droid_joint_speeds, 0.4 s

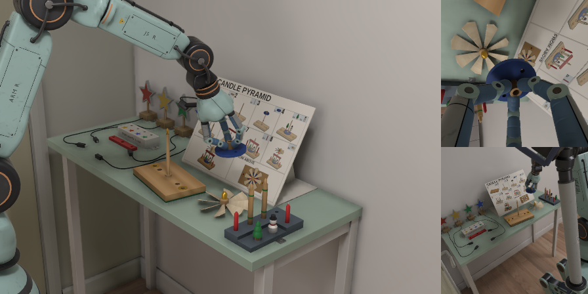R joints 16 5 101 8 38 -10, 529 -131 166, 39 -8 -92, 90 -17 40, 11, tips 0 -13 144, 12 6 145, -13 6 144. Torso joints 76. Base. Camera -440 -1146 724, 63 68 -38, 74 -67 2

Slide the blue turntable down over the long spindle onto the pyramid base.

[-0.43, -0.29, 0.26, -0.43, -0.06, 0.67, 1.00, 0.000, 0.000, 0.000, 0.000, 0.000, 0.000, 0.002, 0.003, 0.000, 0.000, 0.000, 0.000, 0.000]
